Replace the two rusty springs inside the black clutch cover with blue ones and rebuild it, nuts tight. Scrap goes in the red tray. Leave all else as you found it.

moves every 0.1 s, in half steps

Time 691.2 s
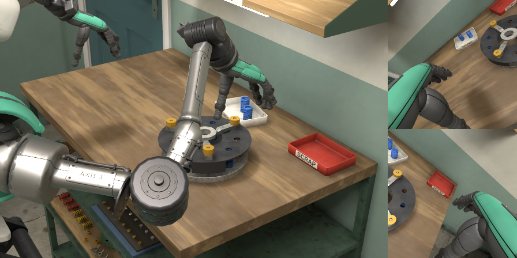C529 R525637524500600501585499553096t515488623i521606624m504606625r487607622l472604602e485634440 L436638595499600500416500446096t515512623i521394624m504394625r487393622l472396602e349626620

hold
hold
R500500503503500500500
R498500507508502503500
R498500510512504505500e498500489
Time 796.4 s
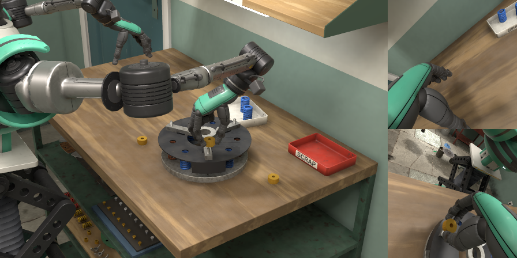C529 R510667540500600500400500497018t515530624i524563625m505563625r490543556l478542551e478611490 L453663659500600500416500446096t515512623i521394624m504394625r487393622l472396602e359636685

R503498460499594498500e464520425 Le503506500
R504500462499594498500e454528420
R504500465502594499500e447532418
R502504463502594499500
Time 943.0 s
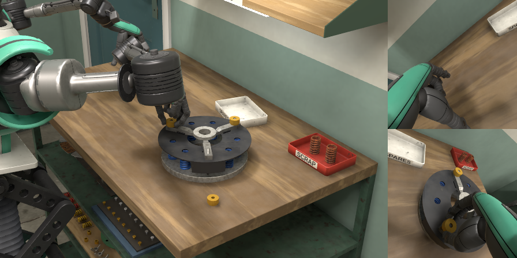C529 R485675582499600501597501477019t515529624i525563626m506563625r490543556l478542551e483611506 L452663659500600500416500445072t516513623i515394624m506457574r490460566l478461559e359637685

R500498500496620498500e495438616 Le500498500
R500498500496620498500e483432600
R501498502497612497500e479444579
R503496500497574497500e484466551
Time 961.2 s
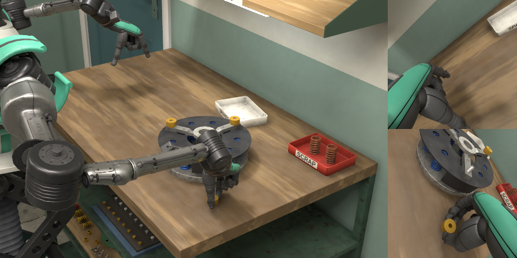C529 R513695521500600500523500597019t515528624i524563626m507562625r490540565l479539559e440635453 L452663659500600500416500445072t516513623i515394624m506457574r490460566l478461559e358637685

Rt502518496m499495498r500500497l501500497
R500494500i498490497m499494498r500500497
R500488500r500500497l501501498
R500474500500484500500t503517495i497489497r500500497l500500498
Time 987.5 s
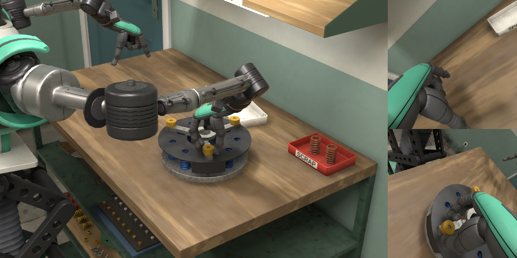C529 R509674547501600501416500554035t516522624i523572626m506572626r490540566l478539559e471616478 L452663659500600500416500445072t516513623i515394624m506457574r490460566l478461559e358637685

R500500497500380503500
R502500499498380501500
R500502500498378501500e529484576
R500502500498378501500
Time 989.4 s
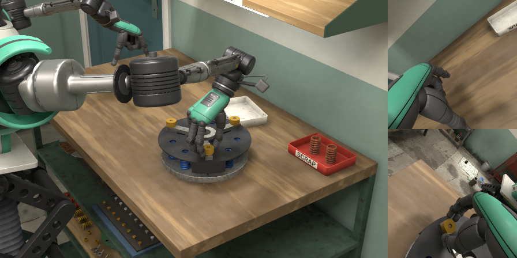C529 R509675547500600500422500437029t515525624i523569626m506569626r490540566l478539559e481611499 L452663659500600500416500445072t516513623i515394624m506457574r490460566l478461559e358637685

R500500500500502500500t500505500i500494500m500494500
R500500500500502500500t500500499i500494500m500494500
Rt500499500i500494500m500494500
R500500500500504500500t500504499i500498499m500498499
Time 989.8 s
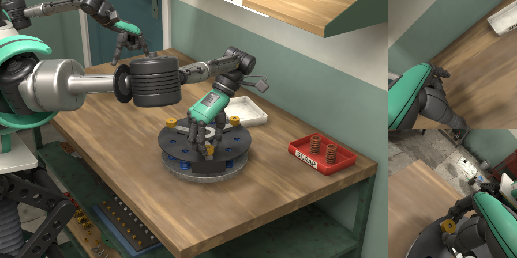C529 R509675547500600500421500438023t515525624i524563626m506563626r490540566l478539559e481611499 L452663659500600500416500445072t516513623i515394624m506457574r490460566l478461559e358637685

R500500500500508500500t501512498i499496498m500497498r500500499l501501499e499494498
R501500502500516500500t502518496i499494498m500495497r500500497l501501497e497496497
R501498502500530500500t502518495i499493498m500493497
R500498500500564500500i499492497m499491496r500500497
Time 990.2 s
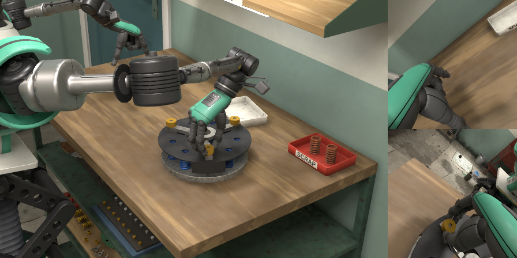C529 R509675547500600500415500448020t515529624i524564626m507564626r490540563l479540557e481611499 L452663659500600500416500445072t516513623i515394624m506457574r490460566l478461559e358637685

R497500500499596498500i499491497r500500497l500500498e490508464
R497500500499614498500l500500498
R497500500500618497500m500492497r500500497l500501498
R497500500500620497500
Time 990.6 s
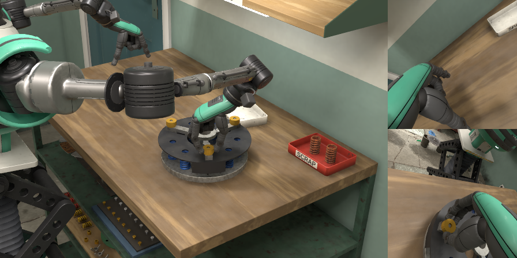C529 R509675547500600499401500517019t514528624i525563625m505562625r490540560l479540555e478614489 L452663659500600500416500445072t516513623i515394624m506457574r490460566l478461559e358637685

R497500500499620498500m500494498r500501497l500501498e451520407
R497500500500618500500
R496502501502618499500
R496502501500618497500t504517496i498493498r499501498l500501498
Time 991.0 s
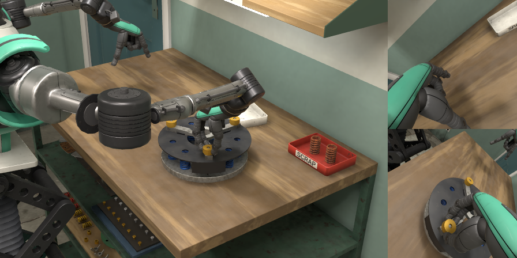C529 R510675547500600499446500584019t513528624i525562625m505562625r490541558l478541553e467618472 L452663659500600500416500445072t516513623i515394624m506457574r490460566l478461559e358637685

R496502501499618498500
R494502502499614498500e426548440
R494502502499612498500t506517495r500501499
R494502502499608498500
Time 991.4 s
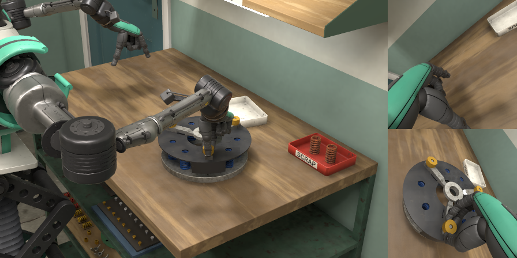C529 R510675547499600500523501597018t513528624i524561625m505562625r490542556l478542551e453627459 L452664659500600500416500445072t516513623i515394624m506457574r490460566l478461559e358638685

R496502501497604497500e464518481
R494502502497604497500
R495500504497604497500
R497502503497606497500
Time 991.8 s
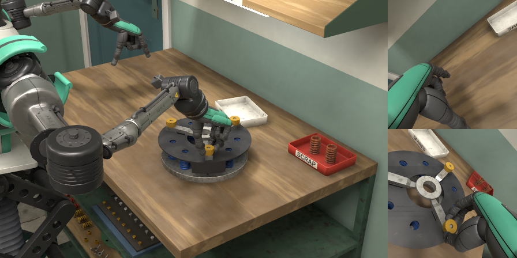C529 R510675547499600500582501558018t514529624i524562625m505563625r490542556l478542551e449628457 L452663659500600500416500445072t516513623i515394624m506457574r490460566l478461559e358637685

R497502503497610497500
R498500501496616498500
R497500500496620498500e592446581
R499500498495620497500t506515496i498492498m501490497r500501500
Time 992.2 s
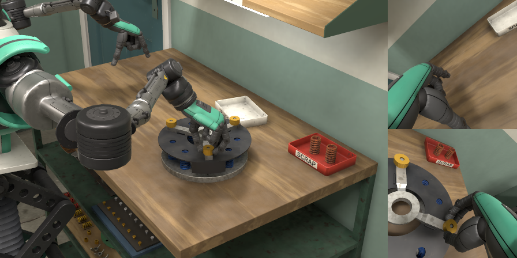C529 R509675547499600502599501484018t513530624i525562625m505565626r490543556l478542551e463621467 L452663659500600500416500445072t516513623i515394624m506457574r490460566l478461559e358637685

R499498498495620497500e581448605
R499498498496620498500
R500498500496620498500t509515496i497490497m499490496e554470599
R497498500496620501500
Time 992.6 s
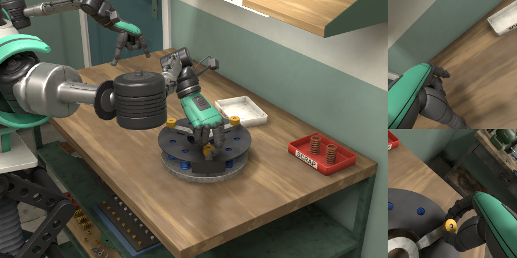C529 R510675547500600501555501416019t515529624i524562625m507565627r490543556l478542551e476613486 L452663659500600500416500445072t516513623i515394624m506457574r490460566l478461559e358637685

R496498498497620500500e529480573
R496498498497606500500e517472559 Le500500500
R493496498497566500500t502514496i498492497m500488495
hold
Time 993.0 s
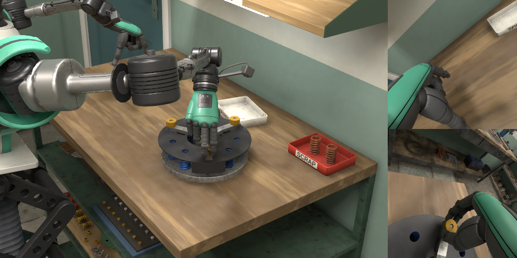C529 R510676547500600500489500401018t519530624i523562625m506564626r490543556l478542551e480609498 L452663659500600500416500445072t516513623i515394624m506457574r490460566l478461559e358637685

hold
R496496501500496500500t499513496i498493498m499491496
R497494500500490500500t500506498i499497499m500496498
R497492500500482500500t500499500i500501500m500501500
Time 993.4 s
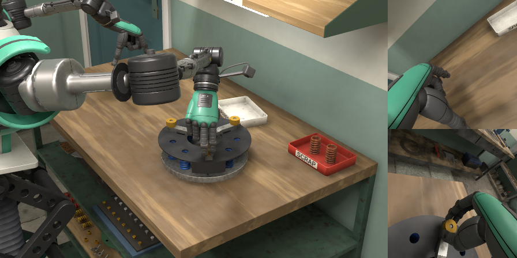C529 R510675547500600500490500401019t519529624i523562625m507564626r490543556l478542551e480609498 L452663659500600500416500445072t516513623i515394624m506457574r490460566l478461559e358637685

R497492500501472502500
R498494501501446502500t500499500i500502500m500502500e491492481
R498498501501420502500t500498500i500502500m500502500
R500500500501406502500t500496500i500503500m500504500
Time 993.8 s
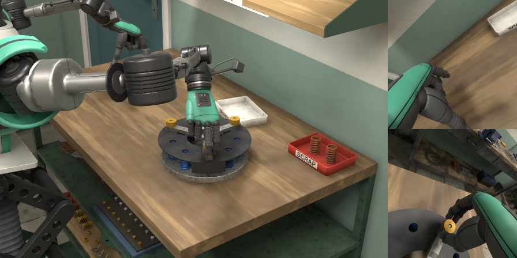C529 R509675547500600500524500403024t519527624i524565626m507566626r490543556l478542551e479608494 L452663659500600500416500445072t516513623i515394624m506457574r490460566l478461559e358637685

R499500498501402502500t497493500i500507500m500507500r500498504l501498502e473506439
R499502498501402502500t497495500i500507500m500505500l500499503
R498502501503402500500t497498500i500504500r500498507l501498506
R498504501503402500500t498500500r500500504l500499504
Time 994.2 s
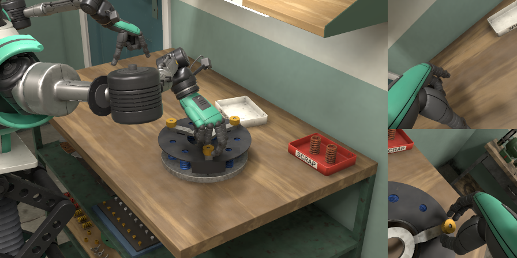C529 R509675547499600500580501440036t517521624i524572626m507572626r490541560l478540554e472611480 L452663659500600500416500445072t516513623i515394624m506457574r490460566l478461559e358637685

R498504501501408502500r500500502e446558417
R499502498500440500500r500500502l500500502
hold
Rr500500502
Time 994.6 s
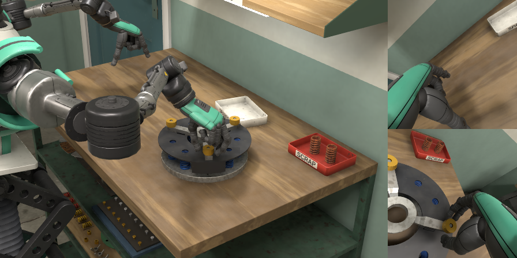C529 R509675547500600500598500479035t516522624i524572626m507572626r490541564l478539558e464619469 L452663659500600500416500445072t516513623i515394624m506457574r490460566l478461559e359638685

R500500503500500500500r500500502l500500502
hold
Rt499505500i500494500m499494500r500499501
R500500497500502500500l501500500
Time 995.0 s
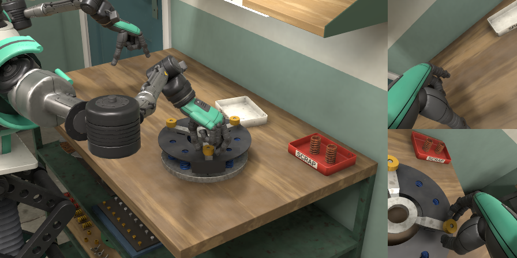C529 R509675547500600500598500480033t515523624i524571626m507571626r490541566l478539560e464619469 L452663659500600500416500445072t516513623i515394624m506457574r490460566l478461559e359638685

Rt500505500i500494500m500494499
R502500499500502500500t500505500i500494500m500494499
R500500500500502500500t500504500i500494500m500494500
R500500500500502500500t500499500i500494500m500499500
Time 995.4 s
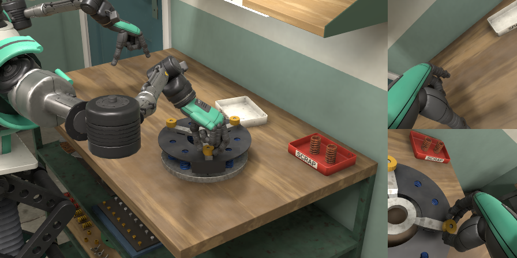C529 R510675547500600500598500478022t515527625i524563626m506565626r490540566l479539559e464619469 L452663659500600500416500445072t516513623i515394624m506457574r490460566l478461559e359638685

R499500498500504500500t500503499i499497499m500498499
R499500498500506500500t501510497i499496498m500495497r500500499l500500499
R497500500500512500500t502516496i499494498m500492497r500500497l500500497
R499498498500520500500t502514496i499493498
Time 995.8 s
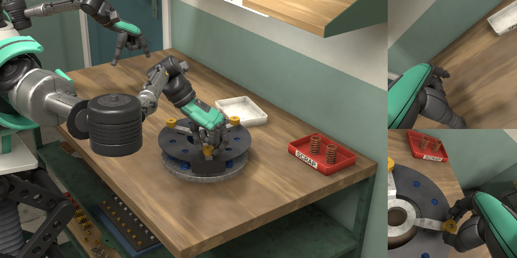C529 R510675547500600500597500474020t515529624i524562626m506565625r490540565l479539558e465619470 L452663659500600500416500445072t516513623i515394624m506457574r490460566l478461559e359638685

R500498500500548500500t501511497i499494498m500494497r500500497
R502498499499586498500t502512497m499492497r500500497l501501498
R502498499499616498500t503514497i498493498l501501498
R500496500497628497500t506516496i498491497r500500497l500501498
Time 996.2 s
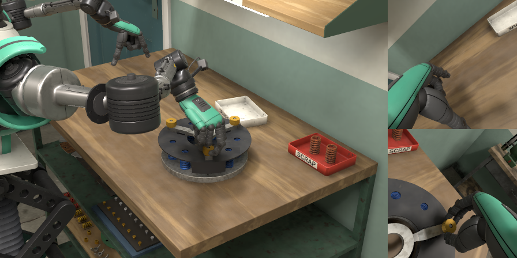C529 R509675546500600500571500430018t511529624i524562625m506562625r490540561l479540555e474613482 L452663659500600500416500445072t516513623i515394624m506457574r490460566l478461559e359638685

R501496502499630498500t508516496r500500497l500500498
R503498503499628498500t511515496i498491497l500500498e530484577
R504496502499602498500t515515496i497490497m500497499r500501498l500501498e517478556
R507494502499556498500
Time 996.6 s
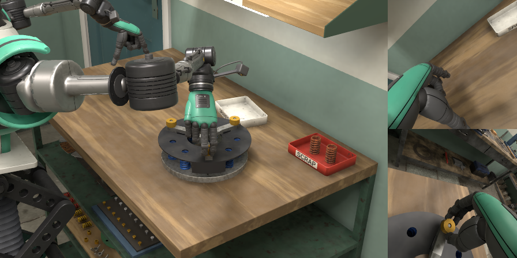C529 R509675547500600500496500400017t510530624i525563626m506562625r491540558l479541553e480610497 L452663659500600500416500445072t516513623i515394624m506457574r490460566l478461559e358637685

hold
Rt513514496m500494498r499501499l500501499
hold
Rt510511497i498492497m500496498r500501499l500500499
R503498500t503504499i499497499m500499499r501500500l500499500
R500496500t499500500i500501500m500501500r501499501l500499501
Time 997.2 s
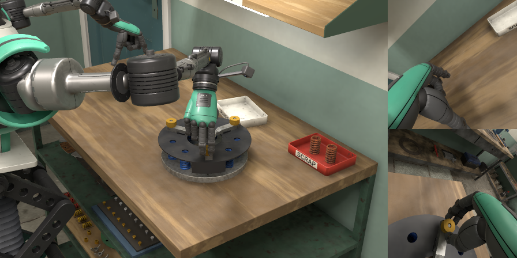C529 R509675547500600499488499401018t510530624i525563626m506563625r490542556l478542551e481610498 L452663659500600500416500445072t516513623i515394624m506457574r490460566l478461559e358637685

R498494501t500499500i500501500m500502500r500499501
R500492500t500498500i500502500m500502500
R500488500t500498500i500502500m500502500e497488500 Le501500502
R500480500500496500500t501495500i500506500m500505500r500500501l501500501e495480497
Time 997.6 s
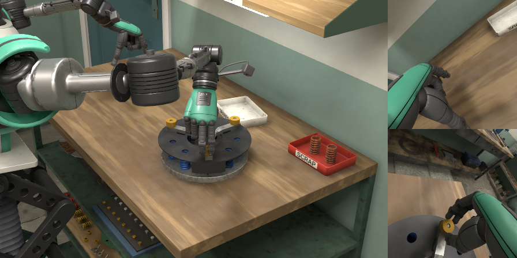C529 R509674547500600500488500401023t509528624i525566626m506565625r490541557l478541552e480609498 L452663659500600500416500445072t516513623i515394624m506457574r490460566l478461559e358637685

R502462496500480500500t503490500i499511499m500511500r500500503l500500502e489472488
R504448486500458500500t504485500i499514499m500515500l501498503e483474472
R508452461501434502500t504483500i499516499m500517500r499501505l501498503e471490433
R513468436501420502500t503485500i500514500m500514500r500500505l500499502
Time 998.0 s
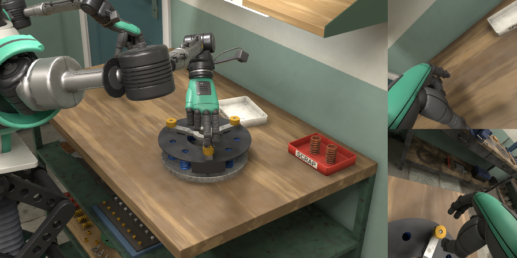C529 R510666544500600500514500401052t513513624i524581625m506580625r490541561l479540555e477605492 L452664659500600500416500445072t516513623i515394624m506457574r490460566l478461559e358637685

R518482420501412502500l500500502
R520494416501410502500r500499503l500500502
R518502418501410502500
R520502419501410502500l500500502
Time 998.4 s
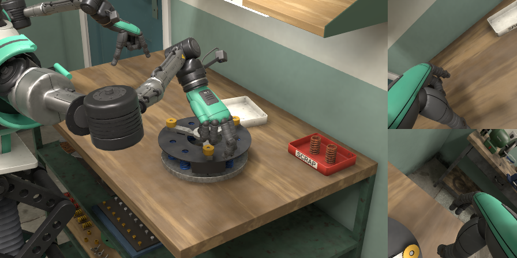C529 R513663527499600501569501428070t515504624i524590625m506589625r490540566l479539558e462618467 L452663659500600500416500445072t516513623i515394624m506457574r490460566l478461559e358637685

R520502416500408500500e376608409
R521500415500408500500e371596432
R522500409500410500500e378582455
R523498414503410500500e400570476
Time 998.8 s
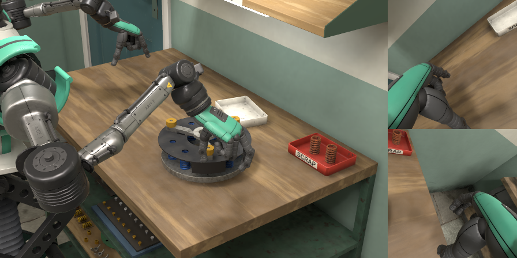C529 R517663510499600500598501482070t515504624i524590625m506589625r490540566l478539559e438638453 L452663659500600500416500445072t516513623i515394624m506457574r490460566l478461559e358637685

R523502414502410499500e427548489
R521502418502412499500e458532497
R519500428502422499500e482518500
R515498442502436499500e498506501
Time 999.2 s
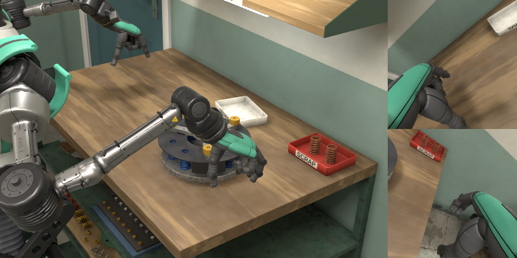C529 R521663494500600500592500539070t515504624i524590625m506589625r490540566l478539559e428645452 L452663659500600500416500445072t516513623i515394624m506457574r490460566l478461559e358637685

R508498464500460497500
hold
hold
hold
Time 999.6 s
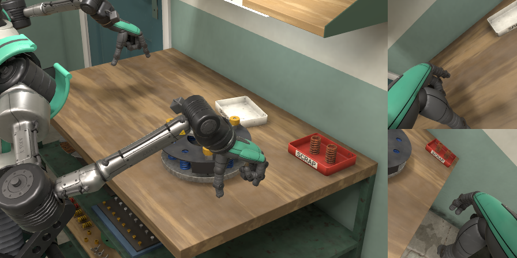C529 R522663489501600500584499555070t515504624i524590625m506589625r490540566l478539559e428645452 L452663659500600500416500445072t516513623i515394624m506457574r490460566l478461559e358637685

hold
hold
hold
R500500500
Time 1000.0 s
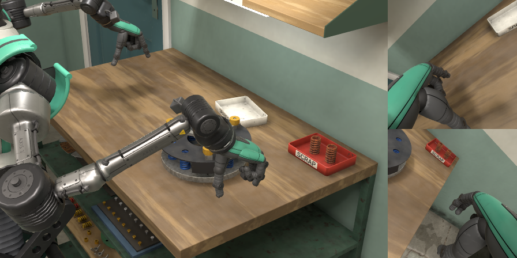C529 R522663489501600500584499555070t515504624i524590625m506589625r490540566l478539559e428645452 L452663659500600500416500445072t516513623i515394624m506457574r490460566l478461559e358637685

hold
hold
hold
hold
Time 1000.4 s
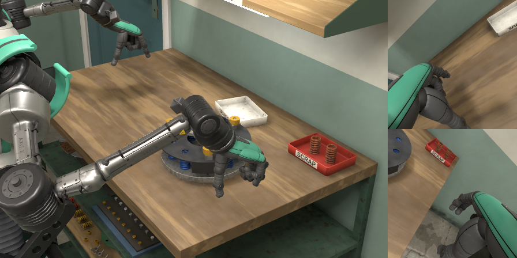C529 R523663489501600500584499555070t515504624i524590625m506589625r490540566l478539559e428645452 L452663659500600500416500445072t516513623i515394624m506457574r490460566l478461559e358637685

done
